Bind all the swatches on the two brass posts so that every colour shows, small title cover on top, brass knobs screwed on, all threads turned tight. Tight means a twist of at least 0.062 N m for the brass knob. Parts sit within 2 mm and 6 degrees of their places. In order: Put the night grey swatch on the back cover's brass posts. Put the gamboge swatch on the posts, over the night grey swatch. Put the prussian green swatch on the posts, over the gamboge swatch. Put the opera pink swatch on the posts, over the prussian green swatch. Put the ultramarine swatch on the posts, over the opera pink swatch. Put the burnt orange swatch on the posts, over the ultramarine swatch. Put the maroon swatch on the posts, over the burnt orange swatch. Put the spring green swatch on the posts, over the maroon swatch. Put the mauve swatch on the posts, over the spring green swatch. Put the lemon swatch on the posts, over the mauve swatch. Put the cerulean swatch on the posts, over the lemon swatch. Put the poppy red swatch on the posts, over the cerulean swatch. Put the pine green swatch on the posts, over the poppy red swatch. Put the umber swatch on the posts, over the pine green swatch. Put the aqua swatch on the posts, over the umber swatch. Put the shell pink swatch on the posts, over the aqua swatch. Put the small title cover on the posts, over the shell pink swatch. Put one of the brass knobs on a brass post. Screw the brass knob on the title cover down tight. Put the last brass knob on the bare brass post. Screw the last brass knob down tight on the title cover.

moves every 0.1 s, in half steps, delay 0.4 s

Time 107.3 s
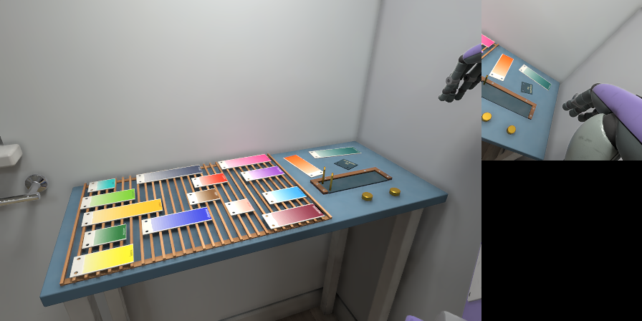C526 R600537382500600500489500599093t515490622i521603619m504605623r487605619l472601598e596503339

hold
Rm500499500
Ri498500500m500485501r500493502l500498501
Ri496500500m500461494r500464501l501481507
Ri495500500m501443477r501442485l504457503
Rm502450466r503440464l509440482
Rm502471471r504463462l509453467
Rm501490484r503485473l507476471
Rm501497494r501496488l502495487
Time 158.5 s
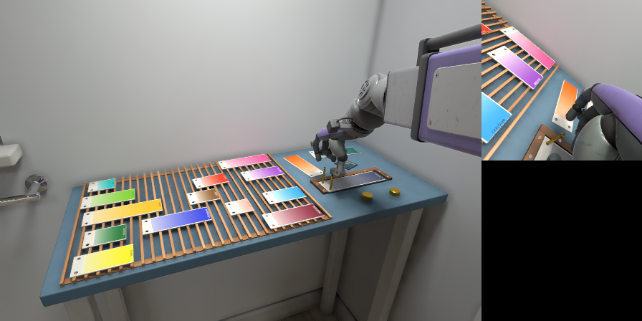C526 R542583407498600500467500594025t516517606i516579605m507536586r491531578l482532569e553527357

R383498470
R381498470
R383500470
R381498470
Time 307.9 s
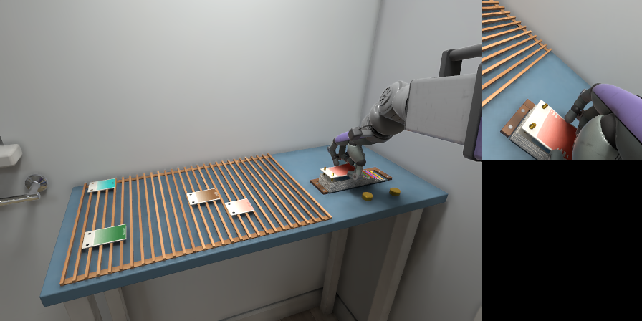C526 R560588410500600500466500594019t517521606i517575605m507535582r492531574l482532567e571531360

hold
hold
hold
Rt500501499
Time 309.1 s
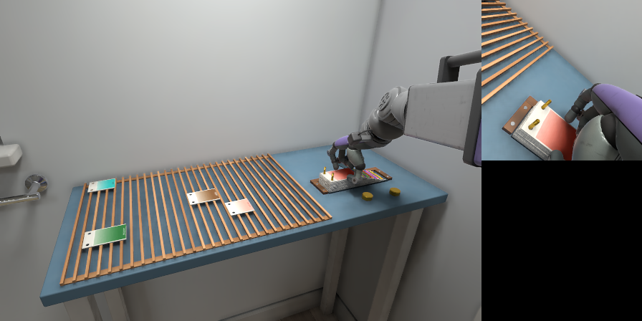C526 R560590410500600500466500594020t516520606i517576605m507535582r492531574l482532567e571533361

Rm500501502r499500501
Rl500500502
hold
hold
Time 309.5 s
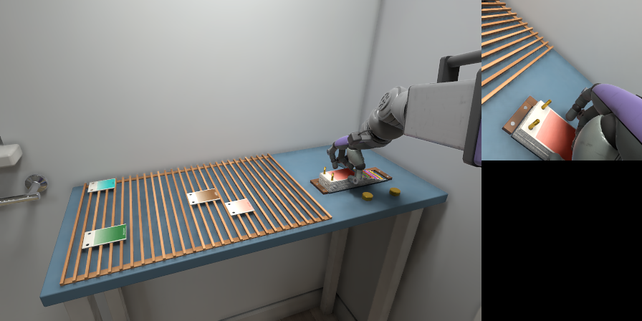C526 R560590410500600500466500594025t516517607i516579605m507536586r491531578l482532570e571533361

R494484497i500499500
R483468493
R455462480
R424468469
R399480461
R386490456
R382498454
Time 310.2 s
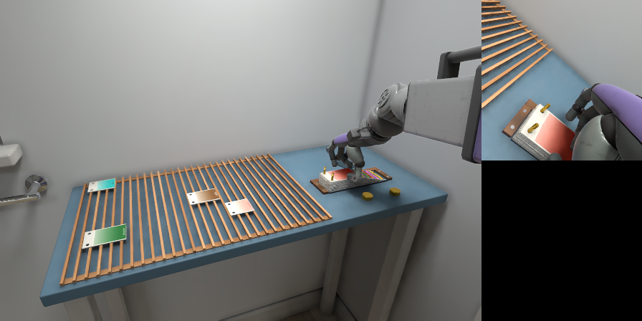C526 R558586409500600500466500594025t516517606i516579605m507536587r491531578l482532570e568530359

R382498454
R382498454
R384498454
R384498456
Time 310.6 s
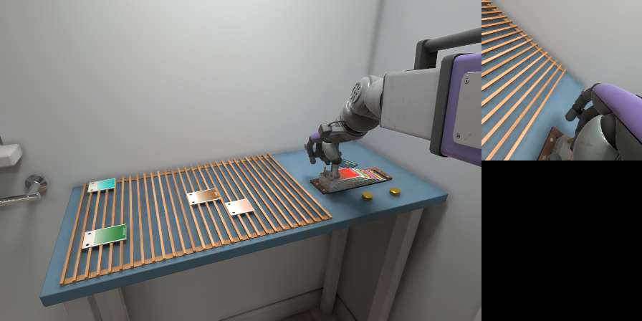C526 R538583402501600500466500594025t516517606i516579606m507536587r491531578l482532570e550527351

R382498454
R382500454
R382500454
R384498454
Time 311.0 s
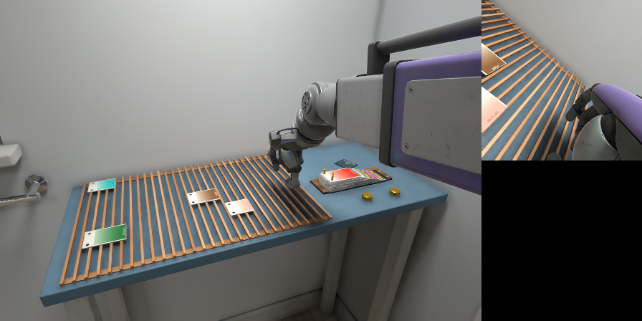C526 R515583393501600501466500594025t516517606i516579606m507536587r491531578l482532570e531527343

R384498454
R384498454500502502500
R384498456
R382498456
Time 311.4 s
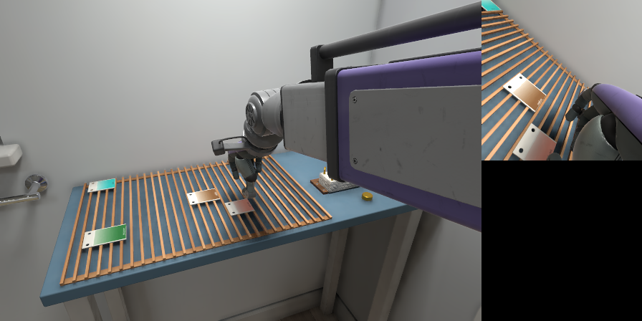C526 R495583385501600501466500594025t516517606i516579606m507536587r491531578l482532570e517527338

R382498454
R384498454
R386500454
R394514458
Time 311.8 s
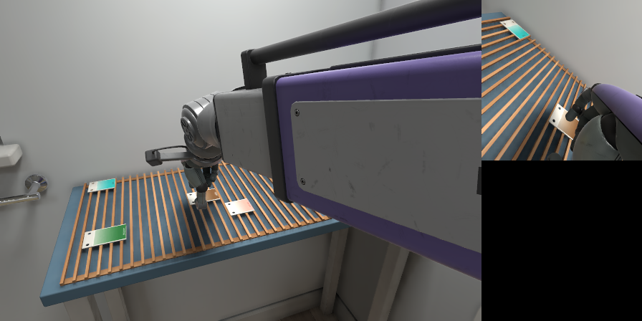C526 R469583376501600501467499594025t516517606i516579606m507536587r491531578l482532570e493527329

R409528464
R439538476
R472536487
R492524497
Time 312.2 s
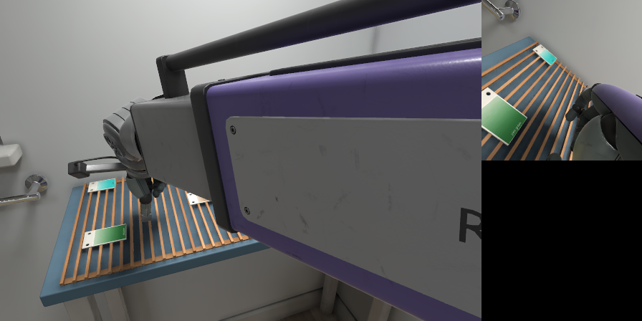C526 R448583368501600501467500594025t516517606i516579606m507536587r491531578l482532570e478528324

R500510498
hold
hold
hold
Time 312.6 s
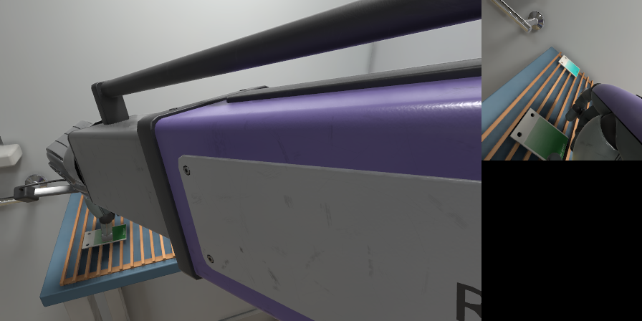C526 R435591362500600501467500594025t516517606i516579606m507536587r491531578l482532570e465534321

hold
hold
R504496501
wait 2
R502498500
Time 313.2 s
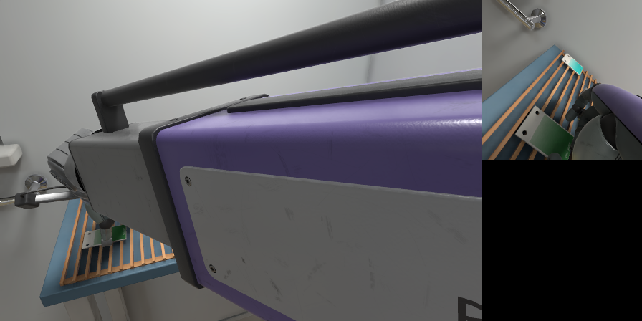C526 R435592362500600500467500594025t516517606i516579606m507536587r491531578l482532570e466535321

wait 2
R502508500
R502516500
R502522500
R504520499
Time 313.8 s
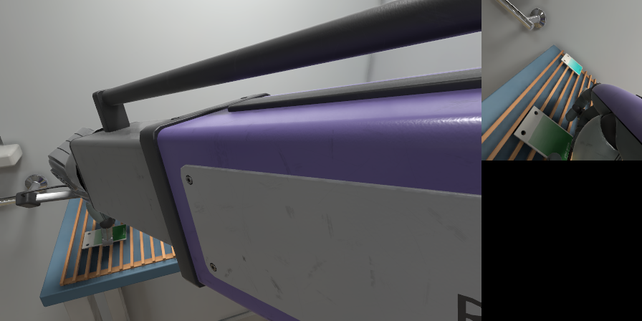C526 R435591363500600500467500594025t516517606i516579606m507536587r491531578l482532570e466534321

R504512499
hold
hold
Rt500502500i500499500
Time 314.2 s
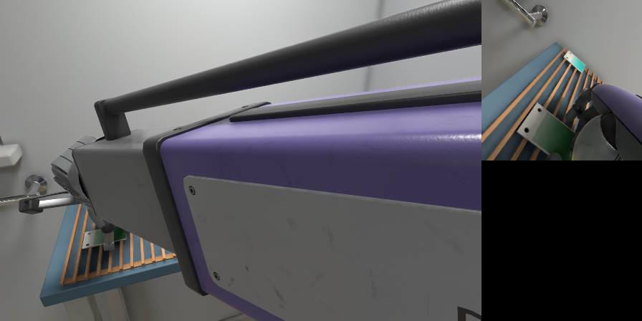C526 R435595363500600501467500594025t516517606i516579606m507536587r491531578l482532570e466538321

Rt500504498i500496500
hold
Rt501504499i501495500
Rt500501500i500498499m500500499r500500499l501500500
Rm500499497r500500497l501500498
Rr500499496
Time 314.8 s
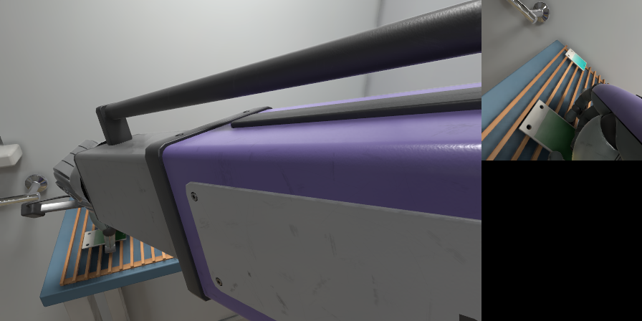C526 R435596363500600500467500594021t516520605i516577606m507536587r491531578l482532570e466538321

Rt500502500i500498500m500499497l501500498
hold
Rr500500498l501500499
hold
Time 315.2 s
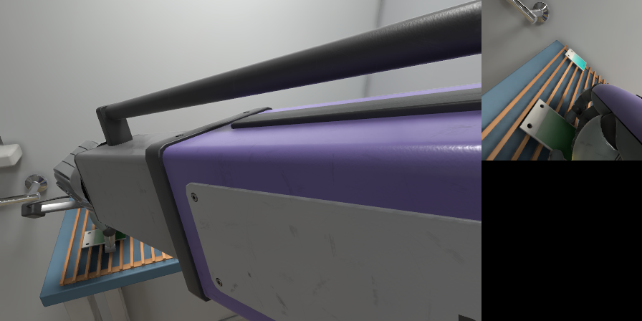C526 R435596363500600501467499594019t516521605i517575605m507536584r491531576l482532568e466538321

hold
Rm500499499
R502494500
R502480500
R508462501
R525442508
R548432516
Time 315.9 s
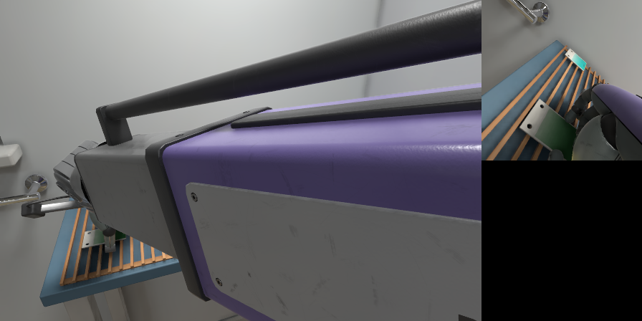C526 R435596363500600501467499594019t517521605i517575605m507535582r491531575l482532567e466538321

R577434527
R598450535
R609468541
R613480541
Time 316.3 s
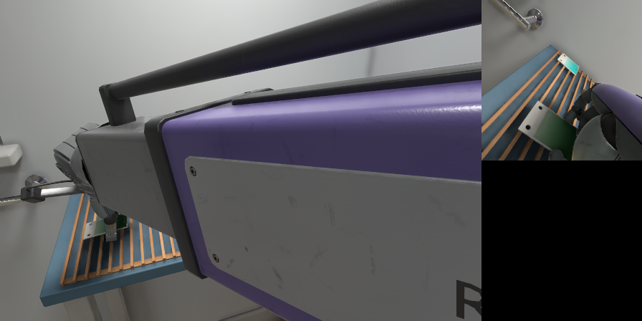C526 R439586364500600501467499594019t517521605i517575605m507534582r491531575l482532567e470530322

R613490541
R615496542
R616498544
R615498542
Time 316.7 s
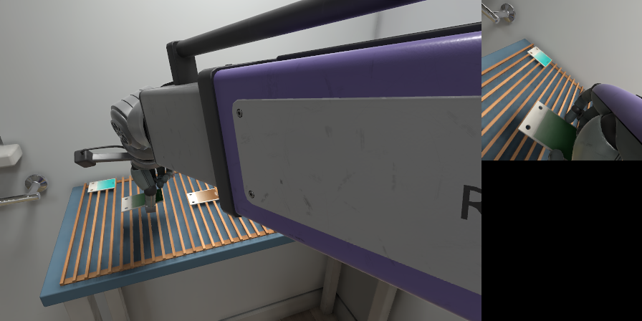C526 R459579372500600500467500594019t517521605i517575605m507534582r491531575l482532567e487524327

R615498542
R615498542
R615498542
R615498542
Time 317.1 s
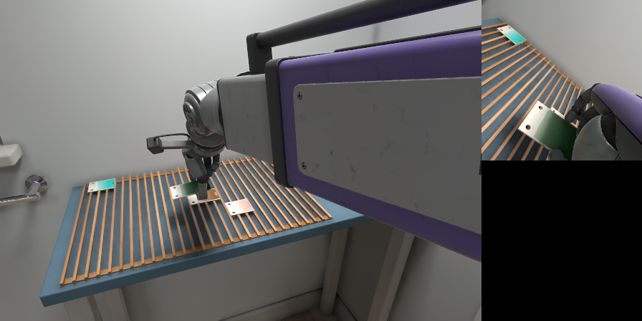C526 R481579380500600500467500594019t517521605i517575605m507534582r491531575l482532567e506523333

R613498541
R613500541
R615500542
R615498542
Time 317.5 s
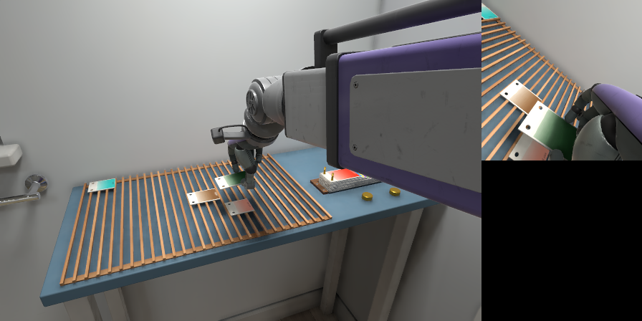C526 R500579387499600500467500594019t517521605i517575605m507534582r491531575l482532567e520523338

R613498541
R612498543
R614498544
R613498541
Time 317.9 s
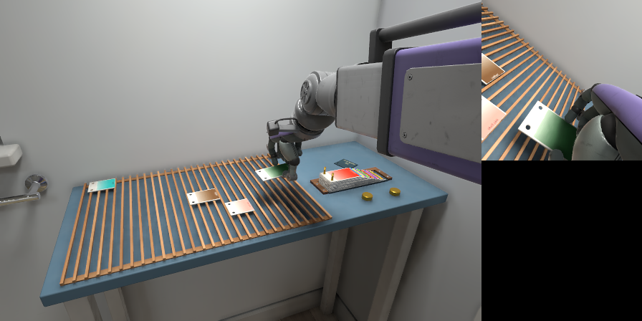C526 R522579396499600500467500594019t517521605i517575605m507534582r491531575l482532567e538523345

R607498538
R598500535
R573504526
R550510517
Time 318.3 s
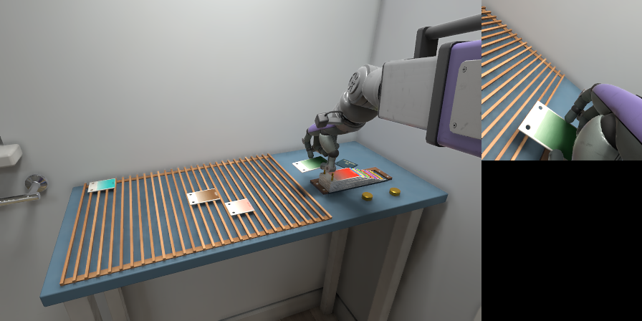C526 R544579404499600500467500594018t517521605i517575605m507534582r491531575l482532567e556523353

R525508506
hold
hold
hold
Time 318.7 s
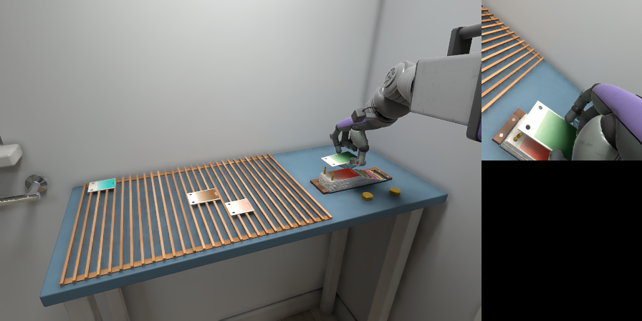C526 R562580411500600500467500594018t517521605i517575605m507534582r491531575l482532567e573525361

R500498500
hold
R498498500
hold
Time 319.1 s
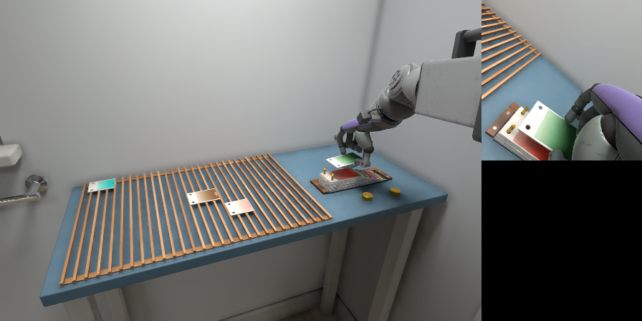C526 R563580411500600500467500594018t517521605i517575605m507534582r491531575l482532567e574525361

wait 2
R496504497498500502500
R491510494497500504500
R487512494499500506500
R487512494
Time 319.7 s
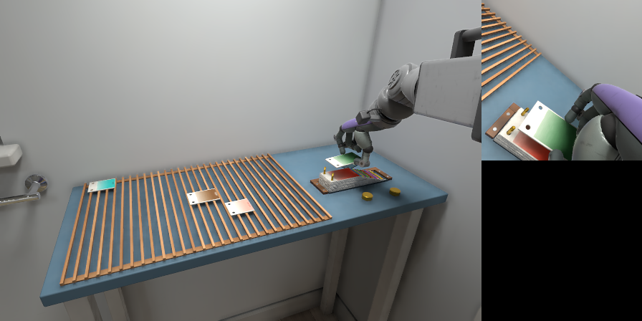C526 R563580411500600500467500594018t517521605i517575605m507534582r491531575l482532567e573525362

R493510495500500502500
R499510496
R500508498
R500508500
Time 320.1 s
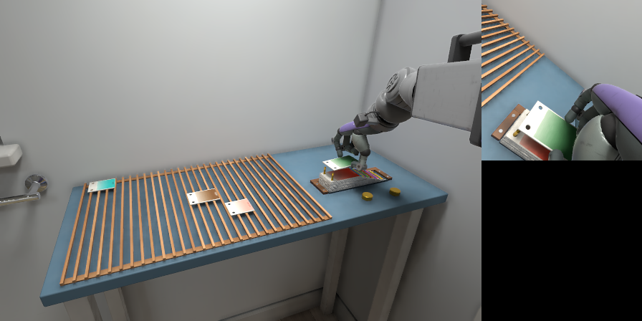C526 R561582411497600499467500594018t517521605i517575605m507534582r491531575l482532567e573526361

R500510500
R500510498
hold
hold
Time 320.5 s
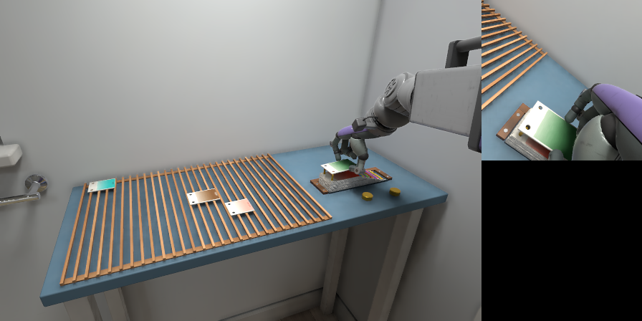C526 R560584410497600499467500594018t517521605i517575605m507534582r491531575l482532567e572529361

hold
R502502500
R502504500
R500506500
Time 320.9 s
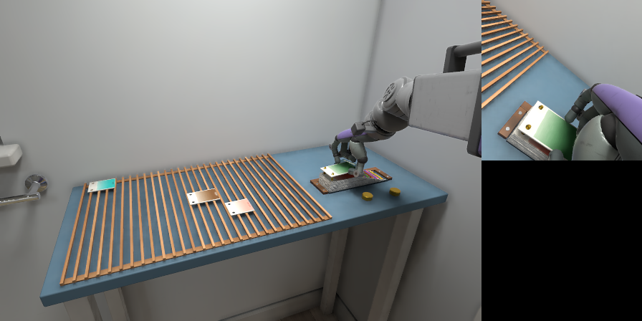C526 R560586410497600499467500594018t517521605i517575605m507534582r491531575l482532567e572530361

R500508498
R500508498
R500510498
R500510498
R500508498
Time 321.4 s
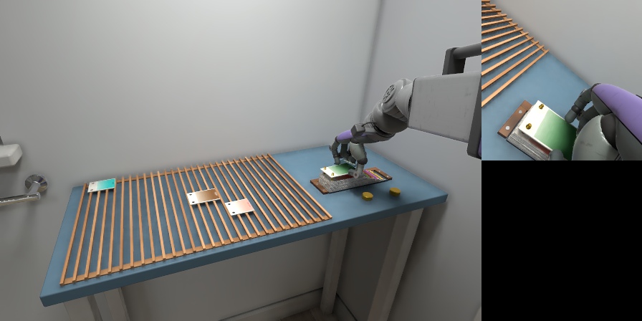C526 R560587410497600499467500594018t517521605i517575605m507534582r491531575l482532567e572531361

R500504500
hold
hold
R502498498
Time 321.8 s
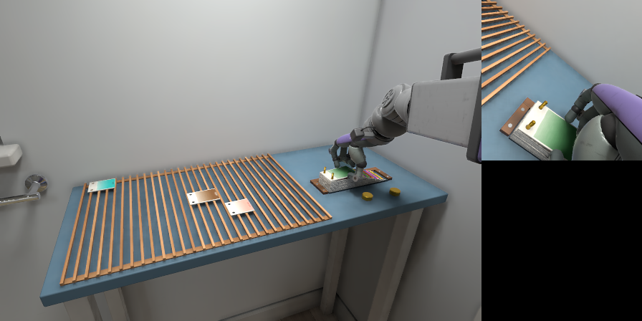C526 R560589410497600499467500594018t517521605i517575605m507534582r491531575l482532567e572533361

hold
Rt500501500i500499500
Rt499500500i500499500r500500501l501500500
Rt500499500i500501500r500500499l501500500
Rr500500499l499500500
Rt500498501i500502500r500500499l499500500
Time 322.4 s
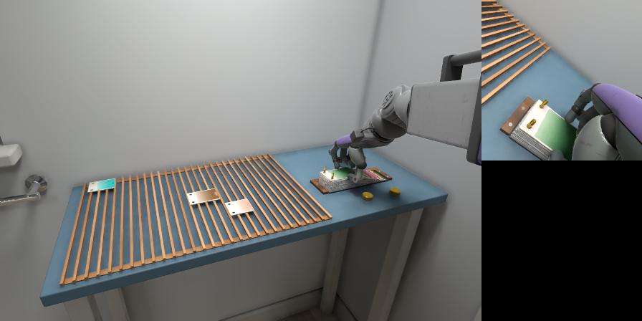C526 R561590410497600499467500594018t517521605i517575605m507534582r491531575l482532567e572533361

Rt500497501i500503500m500501502r500500501l500500502
Rm500501503r500500502l501501502
Rm500502504r500501503l501501502
Rl500501502
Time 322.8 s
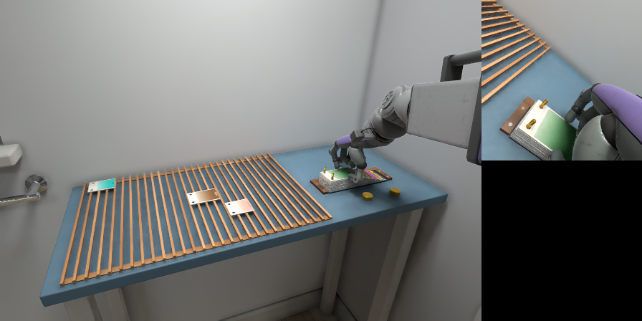C526 R561590410497600499467500594020t516520606i517576605m507534582r491531574l482531566e572533361

hold
Rl500500502
hold
hold
R490484496m500500501
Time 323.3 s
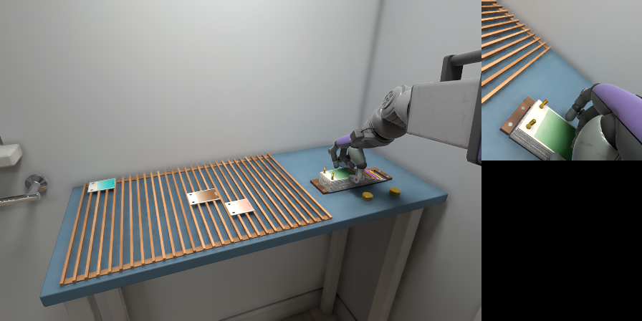C526 R561590410497600499467500594025t516517607i517579605m507536586r491532578l482532570e572533361

R477472494
R447466489
R418472484
R392480480
R382490478
R378496477500500498500
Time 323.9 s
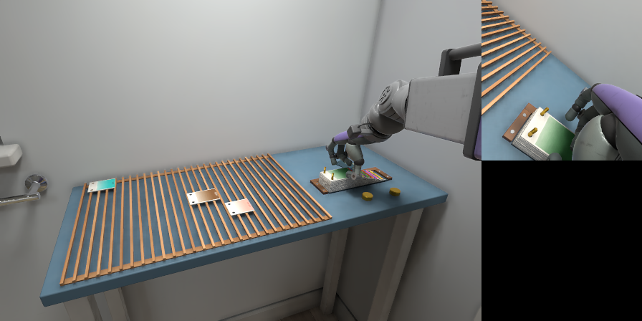C526 R556586409497600499467500594025t516517607i517579605m507536587r491532578l482532570e568530360

R376498477
R376498477
R378498477
R378498477502498500500
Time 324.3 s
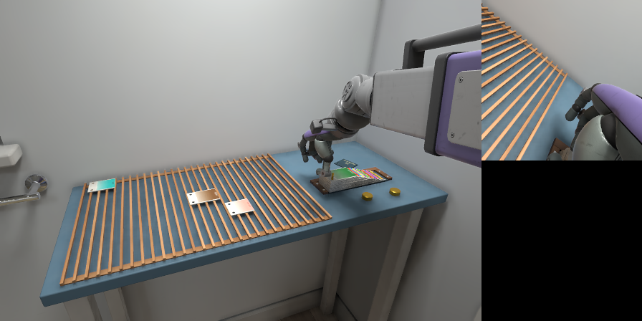C526 R534583405498600499467500594025t516517607i517579605m507536587r491532578l482532570e550527356

R378500477
R378502477500500500500
R380506478500500500500
R386516479
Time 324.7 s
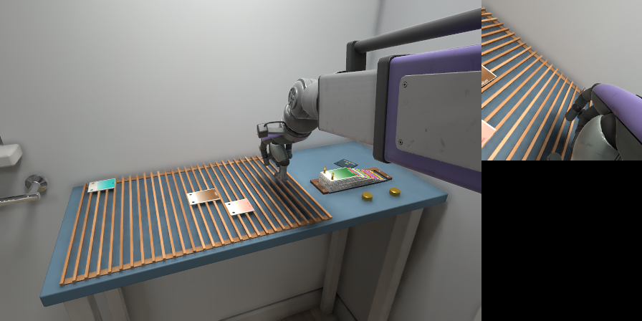C526 R513583402499600499467500594025t516517607i517579605m507536587r491532578l482532570e534527354

R400526481
R431534486500500500500
R465534492
R488522496
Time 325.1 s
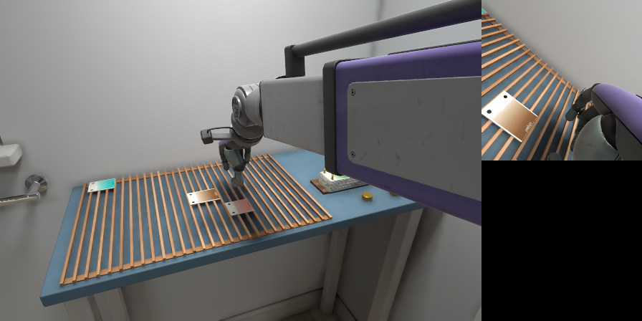C526 R486585397500600500467500594025t516517607i517579605m507536587r491532578l482532570e509529350

hold
R502498500
hold
hold
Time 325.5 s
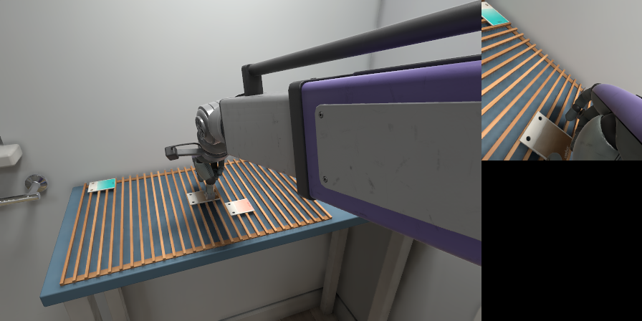C526 R476591395500600500467500594025t516517607i517579605m507536587r491532578l482532570e500534349

hold
hold
R504498499
hold
hold
R502496498
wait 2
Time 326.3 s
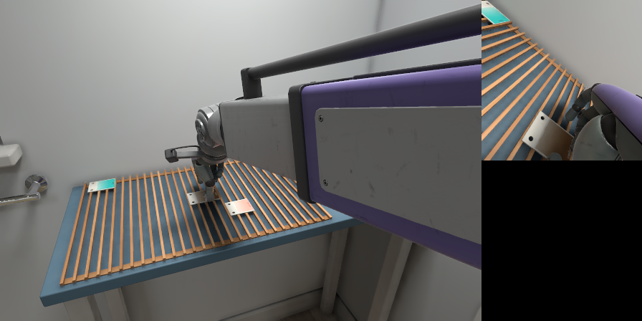C526 R476592395500600500467500594025t516517607i517579605m507536587r491532578l482532570e501535349

R500508498
R500518498
R500522498
R502520500
hold
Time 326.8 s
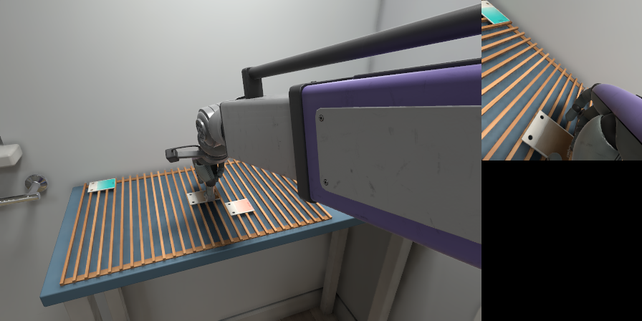C526 R477591395500600500467500594025t516517607i517579605m507536587r491532578l482532570e501534349

hold
R502500498
hold
hold
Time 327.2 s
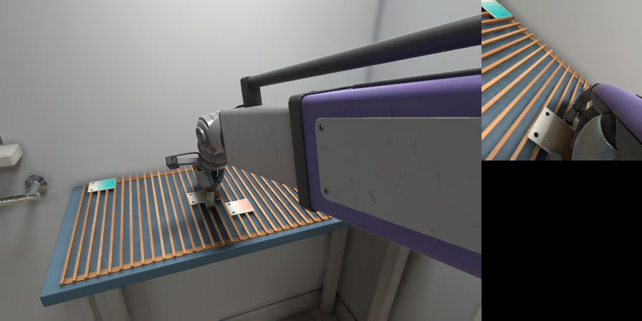C526 R476596395500600500467500594025t516517606i517579605m507536587r491532578l482532570e500538349

Rt500503499i500496500
Rt500504498i500495500
Rt500504498i500495500
Rt500501500i500499500
Rm500499498r500499498l501500499
Rt500501500i500498500m500499497r500499497l501500498
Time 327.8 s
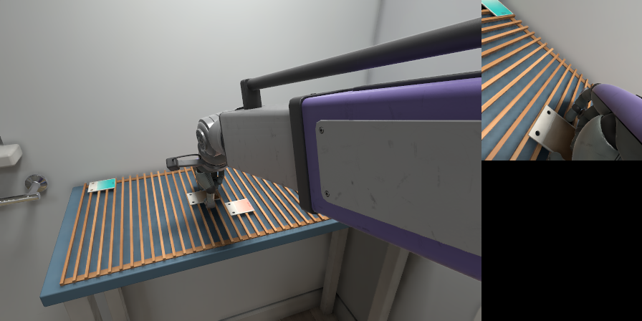C526 R476596395500600500467500594021t516520605i516576605m507536587r491532578l482532570e500538349

Rm500499496r500499496l501500498
hold
Rl501500499
hold
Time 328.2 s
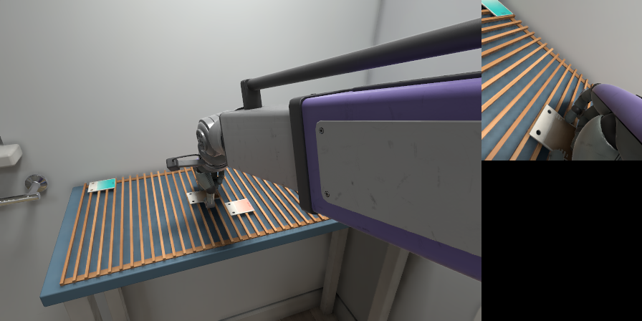C526 R476596395500600500467500594019t516521605i517575605m507536585r491531577l482532569e500538349

hold
hold
R502494500
R504480501
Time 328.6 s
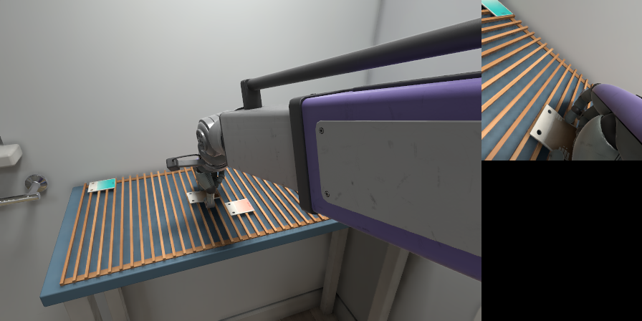C526 R476596395500600500467500594019t516521605i517575605m507535583r492531575l482532567e500538349

R510462502
R536442504i500498499
R563434509
R593442516
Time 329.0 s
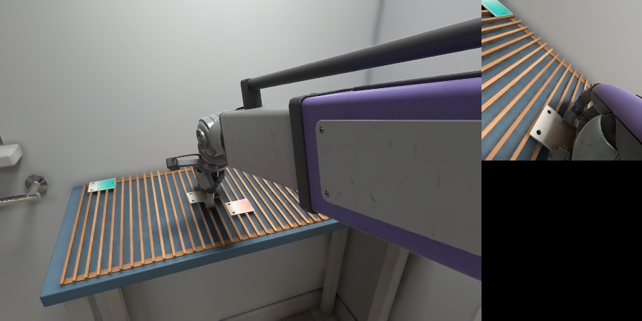C526 R476595395500600500467500594019t516521605i517574606m507535583r492531575l482532567e500538349

R612458519
R622474521r500500498
R626486521
R626494521
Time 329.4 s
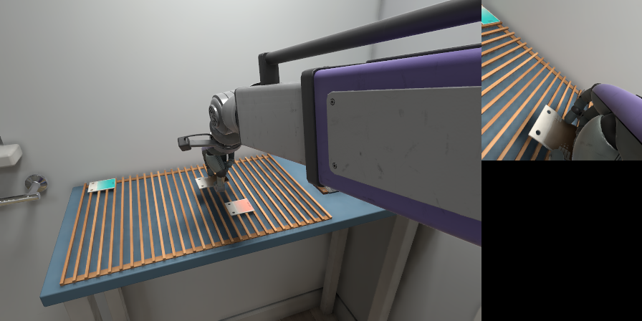C526 R484585397500600500467500594018t516521605i517574605m507535583r492531575l482532567e506530349

R626498521
R626498521
R624498521
R624498521
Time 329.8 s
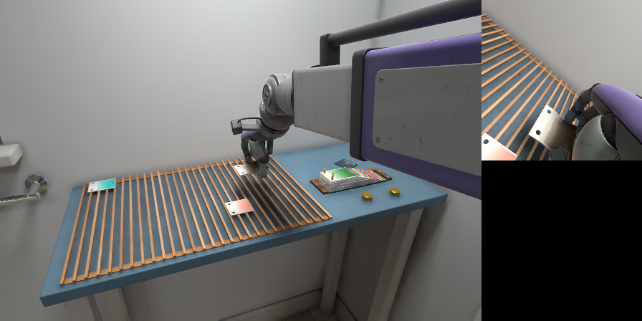C526 R511580401500600500467500594018t516521605i517574605m507535583r492531574l482532567e530525353

R624498521
R618498520
R610498519
R587500513
